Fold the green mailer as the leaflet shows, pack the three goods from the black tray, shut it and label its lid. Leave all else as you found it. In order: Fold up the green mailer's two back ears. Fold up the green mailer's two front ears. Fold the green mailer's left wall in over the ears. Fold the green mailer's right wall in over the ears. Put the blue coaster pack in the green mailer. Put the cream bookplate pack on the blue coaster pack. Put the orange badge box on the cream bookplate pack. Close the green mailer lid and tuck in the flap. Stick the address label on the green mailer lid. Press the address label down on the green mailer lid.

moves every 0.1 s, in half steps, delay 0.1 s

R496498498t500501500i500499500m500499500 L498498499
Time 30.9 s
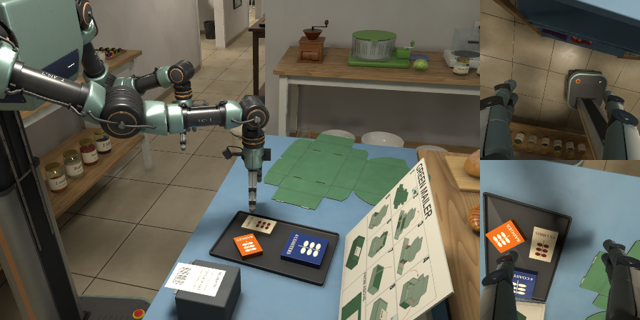C529 R506659494500600500509500600126t500425646i512574647m488574647e429590476 L450659585500600500491500400126t500575645i512426647m488426647e375621606

R499498493505510498500t500509500i500491500m500491500
R504498488514524498500t500512500i500488500m500488500
R507498483519534499500t500511500i500489500m500489500
R507498481522538498500t500508499i500490499m500490499
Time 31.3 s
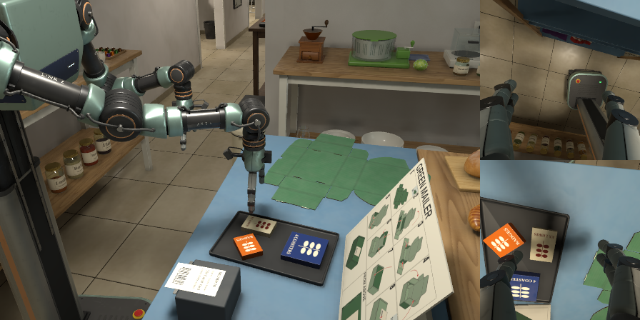C529 R507659493501600506520494598112t500435646i512564647m488564647e428591474 L450659585500600500491500400126t500575645i512426647m488426647e375621606

R511498479513548498500t500507500i500489500m500489500
R515498476496562500500t500506500i500489500m500489500
R519496472493574501500t500506500i500488500m500488500
R519496472504576500500t500507500i500489500m500489500
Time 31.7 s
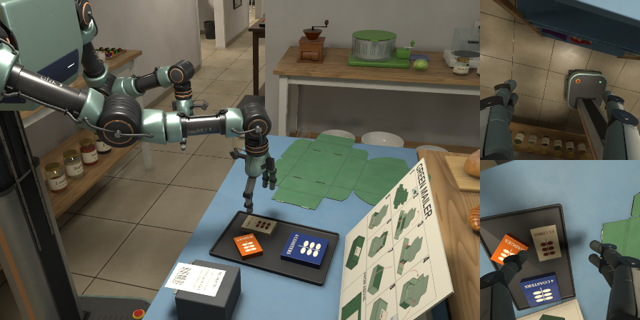C529 R510659488505599509556489582092t500443646i512552647m488552647e428593470 L450659585500600500491500400126t500575645i512426647m488426647e375620606

R519496467512576499500t500507500i500489500m500489500
R520492465514576498500t500508500i500488500m500488500
R519492465516574499500t500509500i500488500m500488500
R518492466518576500500t500509500i500488500m500488500
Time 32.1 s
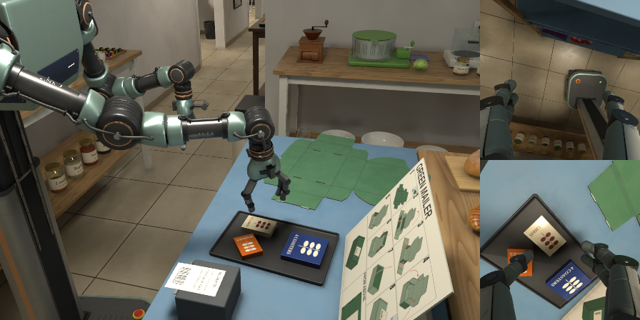C529 R515659482511599512591485539071t500451646i512539647m488539647e429593466 L450659585500600500491500400126t500575645i512426647m488426647e375620606

R518492466520574501500t500509500i500488500m500488500
R518490466520574501500t500509500i500488500m500488500
R517490464521574502500t500512500i500488500m500488500
R517488464521574502500t500512500i500494500m500494500
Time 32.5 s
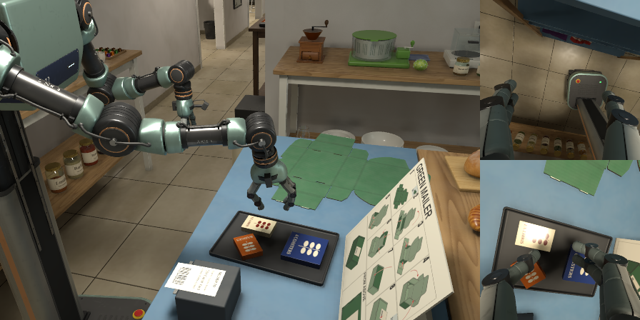C529 R520657475519597518597484484046t500462646i512525647m488525647e429594461 L450659585500600500491500400126t500575645i512426647m488426647e375620606

R518488462523574503500t500512500i500495500m500495500
R518484462525574504500t500513500
R516484461527572505500t500504499i500495499m500495499
R515484463527572505500t500512495i500488496m500488496
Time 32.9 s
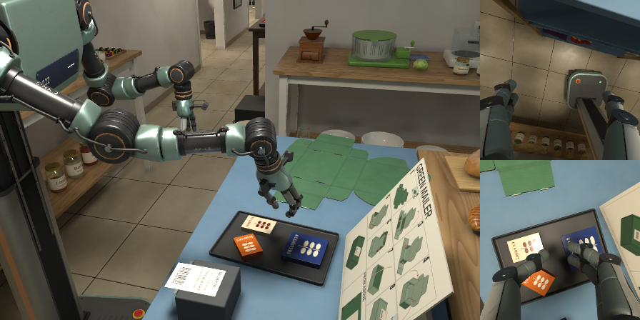C529 R524655467527594522575494434026t500476646i512519647m488519647e429596456 L450659585500600500491500400126t500575645i512426647m488426647e375620606

R515484463527572505500t500504499i500497499m500497499
R516480461529572506500t500512497i500493498m500493498
R513480462531570505500t500499502i500506502m500506502
R514478460533570506500t500498502
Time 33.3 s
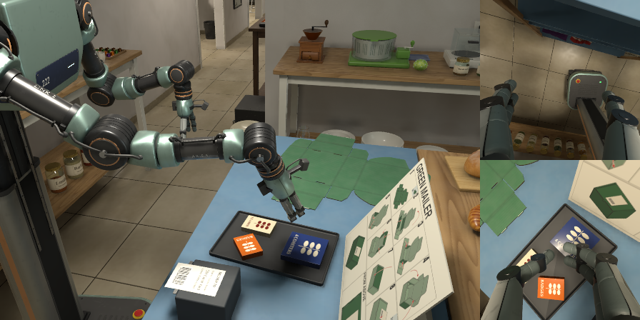C529 R528651460535590525532513406010t500485643i512512645m488512645e428597450 L450659585500600500491500400126t500575645i512426647m488426647e375620606

R514478460535570507500
R514478460535568507500
R507482470529552506500
R501490485
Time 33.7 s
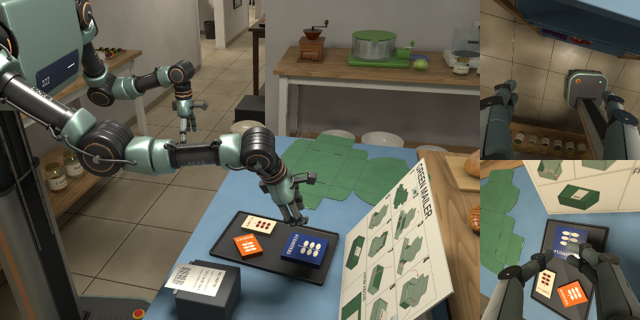C529 R532647451544586527483537409019t500481645i512518647m488518647e427598445 L450659585500600500491500400126t500575645i512426647m488426647e375620606

R498496499503506499500
R497498501
R497498501500500500500
hold
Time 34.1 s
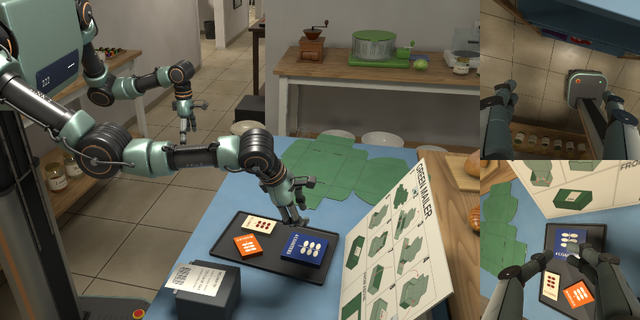C529 R532647451545585527478540411019t500481646i512518647m488518647e426598444 L450659585500600500491500400126t500575645i512426647m488426647e375620606

hold
B500502499
B502507497
B504515494
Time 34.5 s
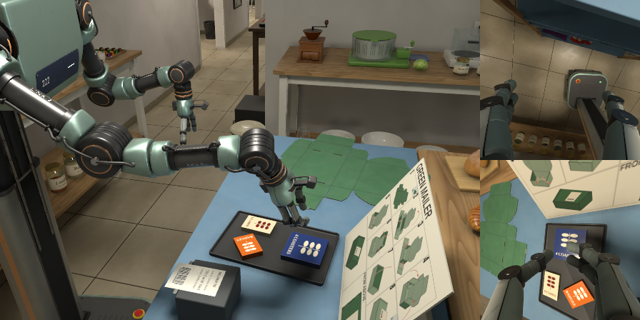C529 R532647451545585527478540411019t500481646i512518647m488518647e427598444 L450659585500600500491500400126t500575645i512426647m488426647e376620607

R498498504 B506522492
B507530489
B509536486
B511543483
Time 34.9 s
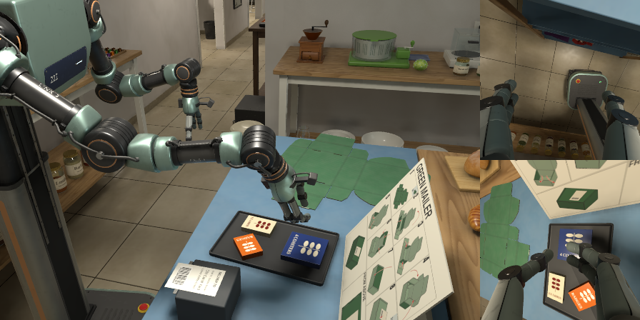C529 R534647455546585526476540412019t500481646i512518647m488518647e428598450 L455659592500600500488500401126t500575645i512426647m488426647e381621614

B513548481
B515555479
B515557478
B517562476
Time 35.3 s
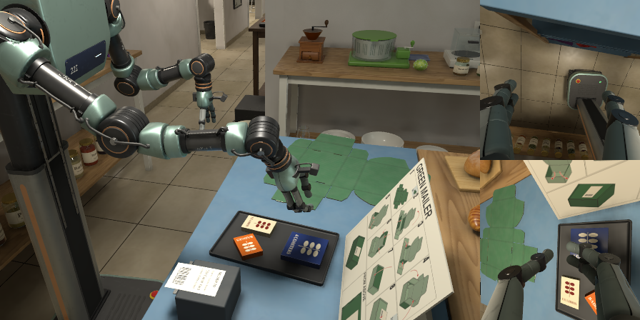C529 R538647466547585523471540413019t500481646i512518647m488518647e432598466 L467659607500600500483500401126t500575645i512426647m488426647e393621632

L497498501 B518567474
B519569473
B518569472
B519572471
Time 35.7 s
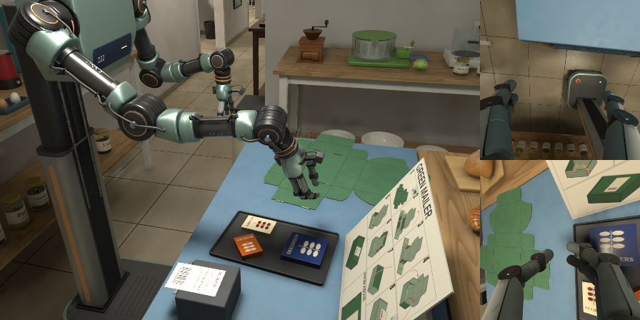C529 R544646479549585520464540416019t500481646i512518647m488518647e438598486 L485659625500600500475500403126t500575645i512426647m488426647e412621655

B519572472
B519570473
B519570473
B519567473
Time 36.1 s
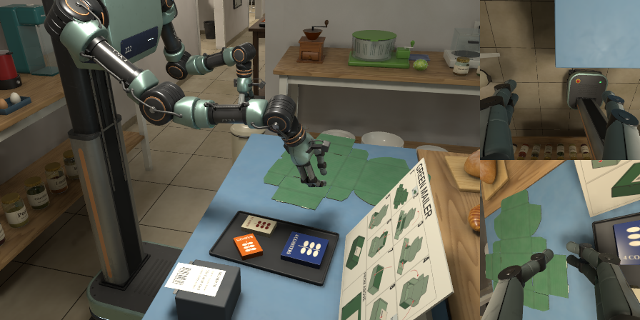C529 R552646492550585515457540419019t500481646i512518647m488518647e446598509 L504659643500600500467500405126t500575645i512426647m488426647e435621679

B518566474
B517561476
B515557478
B514552479
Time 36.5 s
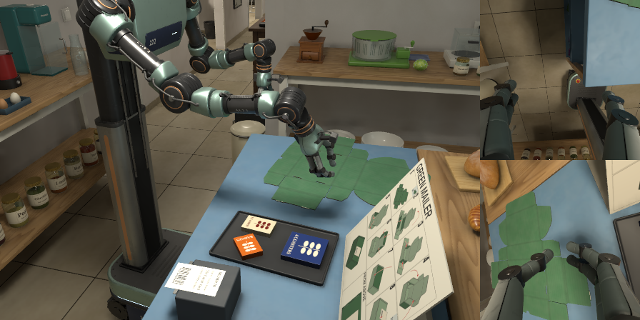C529 R560647504551585512451540422019t500481646i512518647m488518647e456598528 L524659658500600500460500408126t500575645i512426647m488426647e457620699

B512546482
B510540484
B509534487
B507527489
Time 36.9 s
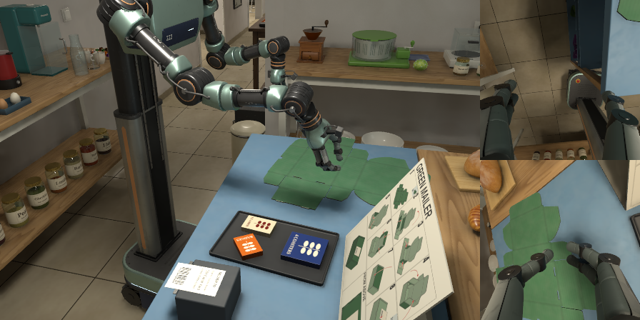C529 R566647511552585509447540425019t500481646i512518647m488518647e464598542 L538659667500600500456500410126t500575645i512426647m488426647e474621712

B505520492
B503513495
hold
hold
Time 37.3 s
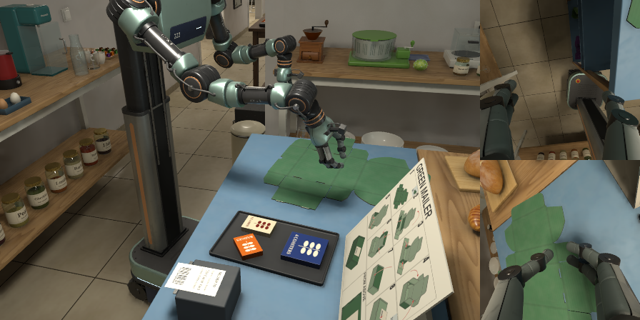C529 R569647514552585508446540426019t500481646i512518647m488518647e468598548 L544659670500600500454500411126t500575645i512426647m488426647e482621718

hold
hold
hold
hold
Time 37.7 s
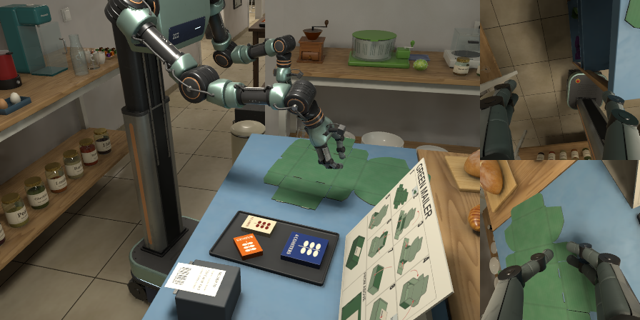C529 R568647513552585508446540426019t500481646i512518647m488518647e468598548 L543659669500600500454500411126t500575645i512426647m488426647e482620718

hold
hold
hold
hold
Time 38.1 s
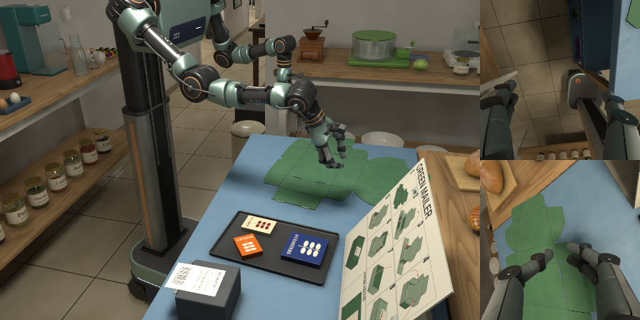C529 R568647514552585508446540426019t500481646i512518647m488518647e468598548 L543659670500600500454500411126t500575645i512426647m488426647e483620718

R497508501e503506499 L497508501e502512496
R497524501e503522499 L497524501e502528496
R497540501e503536499 L497540501e500542496
R498548499e503540499 L500550500e498546495
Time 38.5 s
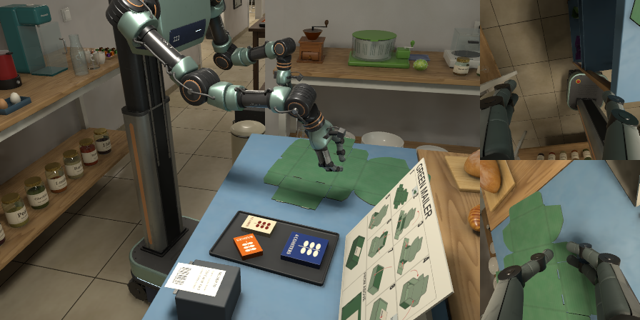C529 R568650514552585508446540426019t500481646i512518647m488518647e468600548 L543663670500600500454500411126t500575645i512426647m488426647e482623718

R498550499e503540499 L498552499e497546494
R497544501e503540499 L497544501e498544495
R497540501e503540499 L497540501e502544496
R497530501e503540499 L497530501e507542499
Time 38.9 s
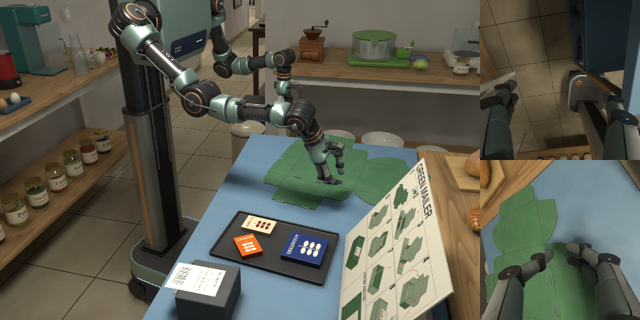C529 R568661514552585508446540426019t500481646i512518647m488518647e468610548 L543674670500600500454500411126t500575645i512426647m488426647e482632717

R497514501e503528499 L498516499e509530500
R497502501
hold
hold
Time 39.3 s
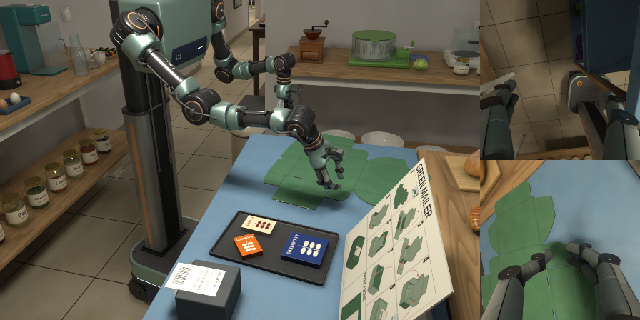C529 R568664514552585508446540426019t500481646i512518647m488518647e468616548 L543677670500600500454500411126t500575645i512426647m488426647e483638718

hold
R497528510 L528476472490496497500t500497500i500503500m500503500
R497554519 L558454440482494495500t500489500i500511500m500511500
R497546514 L575448422478492495500t500488500i500512500m500512500
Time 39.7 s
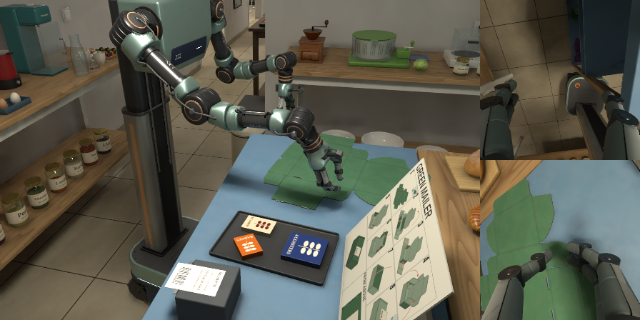C529 R568668515552585508446540426019t500481646i512518647m488518647e468616548 L547674666501600495456497411126t500573646i512428647m488428647e484638716

R498514504 L575458422478492495500t500489500i500511500m500511500
L576466420480492494500t500492500i500511500m500511500
L577474418481492493500t500494500i500511500m500511500
L578484415482492491500t500495500i500511500m500511500
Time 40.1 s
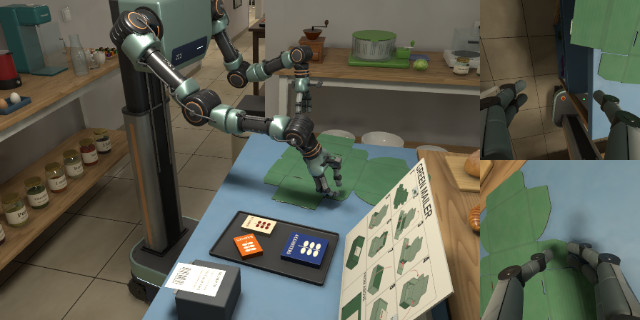C529 R568672516552585508446540426019t500481646i512518647m488518647e467617550 L564666649505598481460484410100t500560646i512442647m488442647e497639701

L578492416484492492500t500494500i500511500m500511500
L579496417484492492500t500493500i500511500m500511500
L579500417484490492500t500492500i500511500m500511500
L579504417485490490500t500492500i500511500m500511500
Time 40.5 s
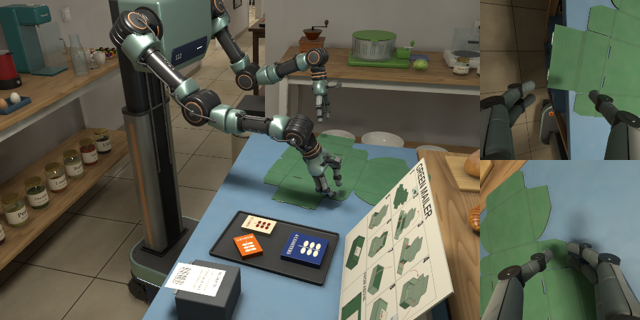C529 R568672516552585508446540426019t500481646i512518647m488518647e467618550 L581664631511595470464476410080t500553646i512455647m488455647e507637684

L579508417485492490500t500491500i500512500m500512500
R497498501 L576514420484492492500t500491500i500512500m500512500
L576520420484490492500t500491500i500512500m500512500
L572526427484490492500t500491500i500513500m500513500
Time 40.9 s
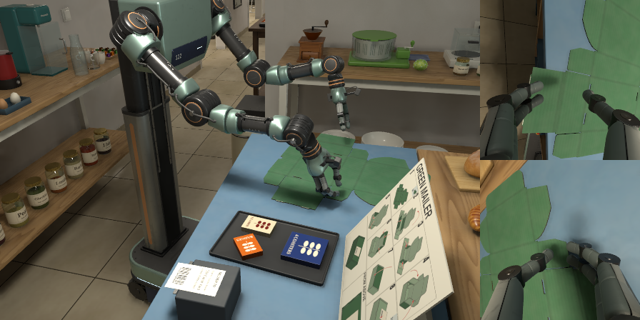C529 R568672516552585508446540426019t500481646i512518647m488518647e467618550 L598667613518590461469467411057t500543646i512468647m488468647e515629671

L565528432484492492500t500489500i500512500m500512500
L547522453489494494500t500488500i500506500m500506500
L520510479t500487500i500505500m500505500
Lt500487500
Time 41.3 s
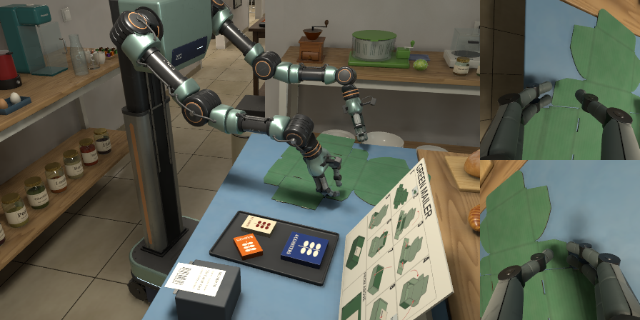C529 R568672516552585508446540426019t500481646i512518647m488518647e467618550 L611672600523586454471461413033t500531646i512480647m488480647e524618661

L497498505498500499500t500493498i500507498m500507498
L498498504498500499500t500496500i500501500m500501500
Lt500497500
hold
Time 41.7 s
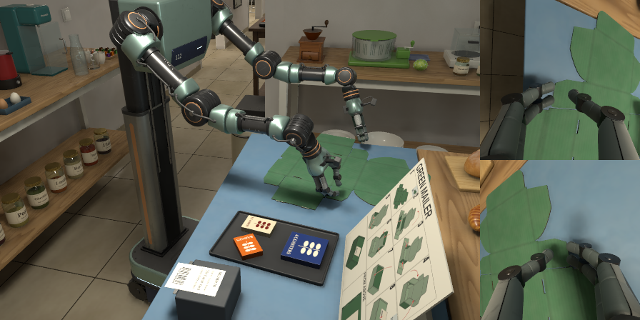C529 R568672516552585508446540426019t500481646i512518647m488518647e467618550 L611672600524585453471460413020t500521645i512484646m488484646e525618661

hold
R495496502 L496496503i500499500m500499500
hold
L496496503
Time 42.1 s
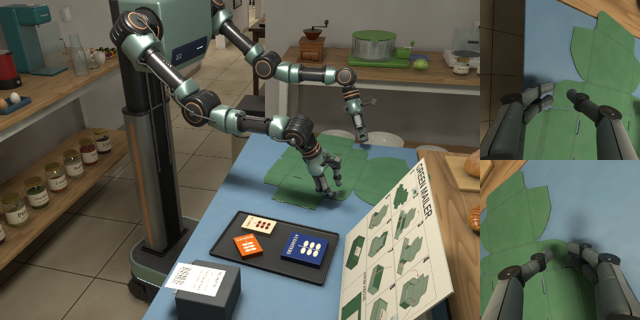C529 R568672516552585508446540426019t500481646i512518647m488518647e467618550 L611672600524585453471460413019t500519646i512482647m488482647e524618661

hold
hold
R499512502 L495514497
R499528502 L491528495
R498530504 L489530494
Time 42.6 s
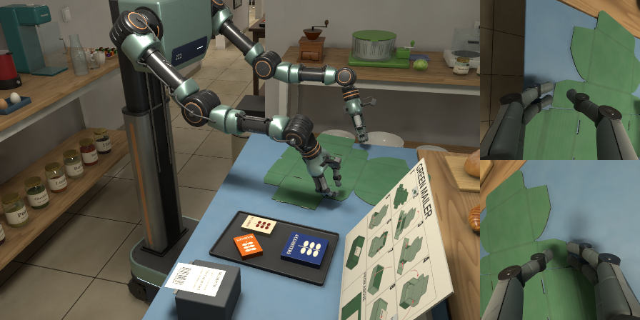C529 R568673516552585508446540426019t500481646i512518647m488518647e467618550 L611673600524585453471460413020t500519646i512482647m488482647e524618661

R499522506 L494522495
R499510506 L495512497
R498502504
hold
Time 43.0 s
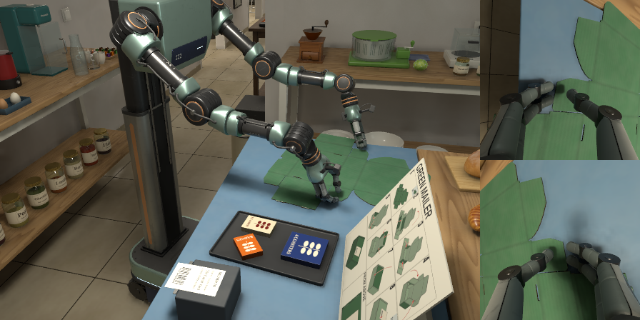C529 R568678517552585508446540426019t500481646i512518647m488517646e468617550 L610678598524585453471460413019t500519646i512482647m488483646e524618660

hold
R496500500m500502501 L497500501m500497501
R496498498 L498498499
R502498505m500503501 L493498492
R506496514 L490498485m500496502
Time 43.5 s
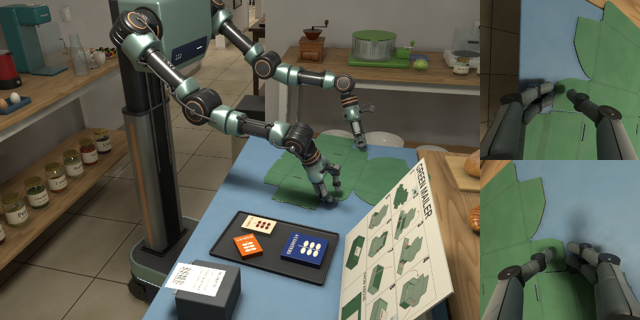C529 R568678517552585508446540426019t500481646i512518647m488516646e468617550 L610678598524585454471460413019t500519646i512482647m488484646e524618660

R505496516 L490498485
R500496509m500503501 L493496492
R499488506 L496488495m500498501
R500476504m500499500 L495478497
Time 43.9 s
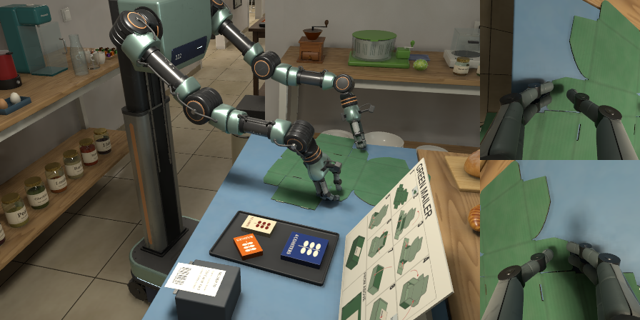C529 R569677519552585508446540426021t500481646i512518647m488521647e469617551 L609677596524585454471461413021t500519646i512482647m488479648e524618659

R500466504 L495468497m500501499
R500462509m500497499 L493462496m500503499
R502460513m500497499 L491460491m500504499
R505460516 L489460487m500503499
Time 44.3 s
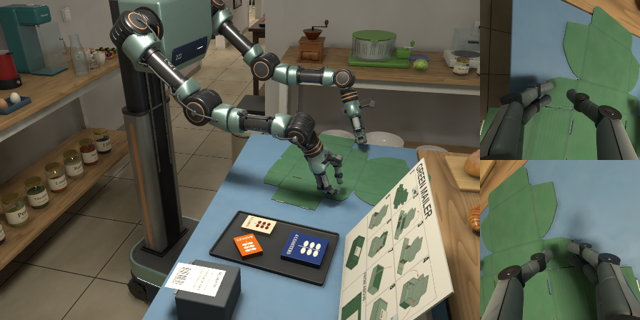C529 R570671520552585508446540426020t500481646i512518647m488520647e468618552 L608671595524585453471460413021t500519646i512482647m488480647e523619659

R508460520501498498500 L488462480497500501500
R511462526504498497500 L484462474496500500500
R515466535505498496500 L479466467493502501500
R518472543505496496500 L475472462493502501500
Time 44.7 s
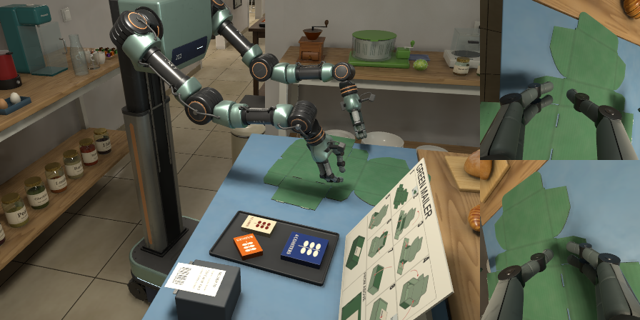C529 R572663524553584510447542426020t500481646i512518647m488518647e469618554 L606663590524584452471458414020t500519646i512482647m488482647e521619656

R521486550505496494500 L473486457493504501500
R523498551505498494500 L471500451493504501500
R520516549505498494500 L472516454492504503500
R516526542505496494500 L477524458490502502500
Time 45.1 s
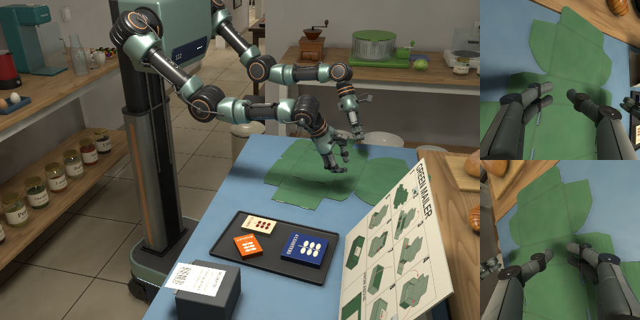C529 R577662535556582514450546427020t500481646i512518647m488518647e471618558 L600662580522582447470454417020t500519646i512482647m488482646e519619652

R515530537505496494500 L479530467491502500500
R514526534505498494500 L480528469491502500500
R513526532505498494500 L481528472492504503500
R510530528505498494500 L483528476493504501500
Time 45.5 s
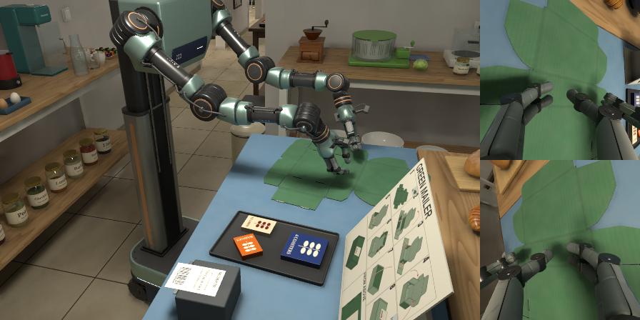C529 R581668542559579519454552428020t500481646i512518647m488518647e472618561 L596668573520578441469448420020t500519646i512482647m488482646e517619650

R507530522 L487528482496502500500
R503524515 L490526488
R500512509 L492514494
R498504504
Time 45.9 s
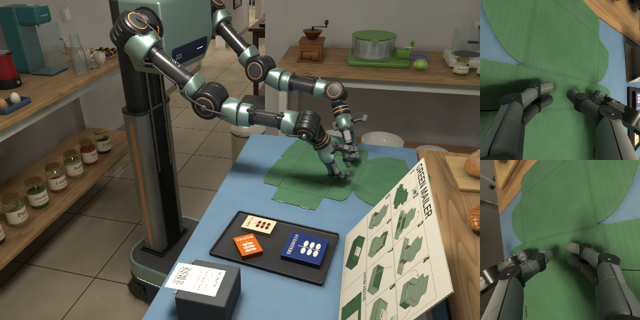C529 R583674546560577521456554428020t500481646i512518647m488518647e473617562 L595674569519577439468446422020t500519646i512482647m488482646e517618648

hold
hold
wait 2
L498496504
R495496502
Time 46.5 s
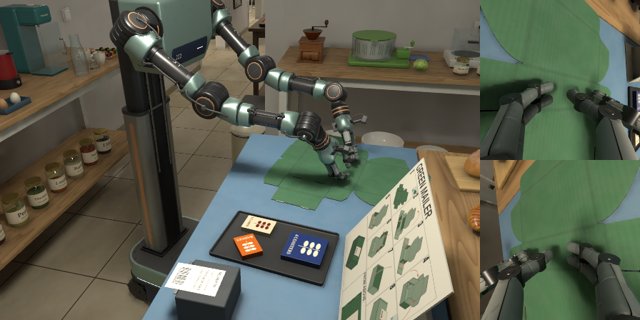C529 R583675546560577520456554428020t500481646i512518647m488518647e473616562 L594675569519577439468446422020t500519646i512482647m488482646e517618648

hold
hold
hold
R484472471496500503500 L513474532504498500500
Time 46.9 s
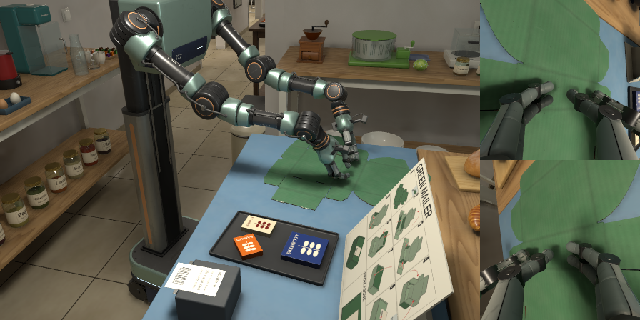C529 R583674546560577520456554428020t500481646i512518647m488518647e473617562 L594674569519577439468446422020t500519646i512482647m488482646e517618648

R466454439493502505500 L530456563510496498500
R451466409491506509500 L545468591513494496500
R444498401490506511500 L548496602515494497500
R442514391489506512500 L553510607517494498500
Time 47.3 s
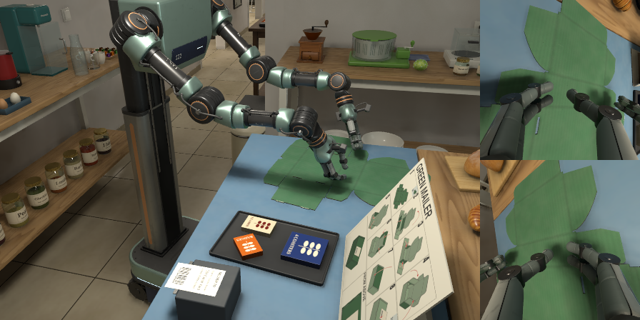C529 R576669532557581515451548427020t500481646i512518647m488518647e470619558 L601670583522581445470452417020t500519646i512482647m488482646e518620653

R446516395489506512500 L552512599514496498500
R465508434 L532510564510498498500
R485500476496502503500 L511502526
hold
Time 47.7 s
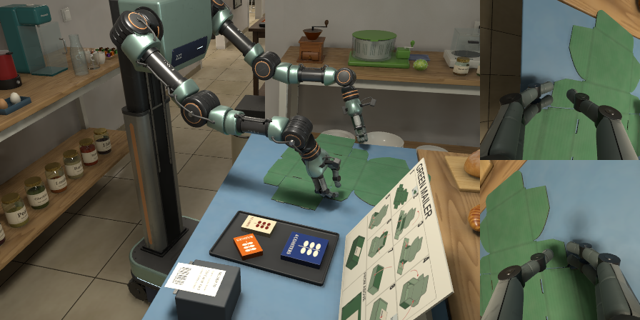C529 R567672515552585509446541426020t500481646i512518647m488518647e466618549 L610672599524585453471460413020t500519646i512482647m488482646e524619661

hold
hold
hold
hold
R498498504 L496498498
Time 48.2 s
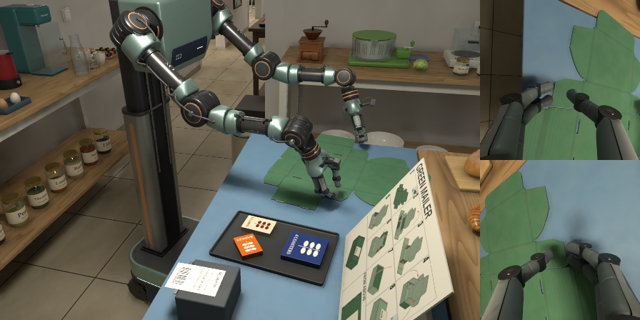C529 R567672515552585508446540426020t500481646i512518647m488518647e467618549 L610672599524585453471460413020t500519646i512482647m488482646e524619661

R498498504
hold
hold
hold
R498514504 L497514501
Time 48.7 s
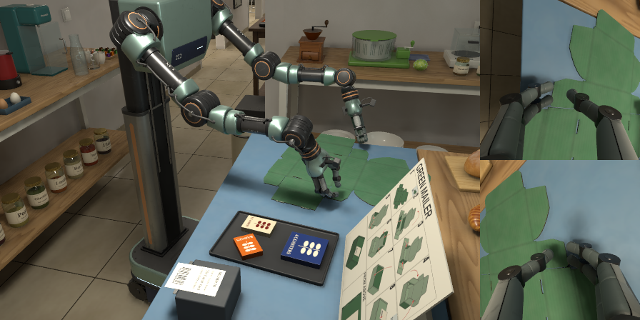C529 R567672515552585508446540426020t500481646i512518647m488518647e467618549 L610672599524585453471460413020t500519646i512482647m488482646e524619661

R500528504 L496528498
R501528507 L493528496
R501518507 L494518495
R502508514 L490508488
